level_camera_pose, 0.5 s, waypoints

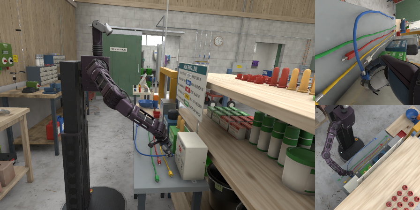R 98 522 953, 58 81 -10, -20 26 95, 14, tips 12 27 104, 20 53 105, 5 53 105, -9 36 47, -18 35 43. Base. Camera 1431, 1 24 97, 100 -6 0
R525630488558581490480526595014t500500500i500500500m500500500r500500500l500500500 B500500500

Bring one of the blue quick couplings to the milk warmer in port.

R529630489558581491478526594000t500516494i499491497m499492496
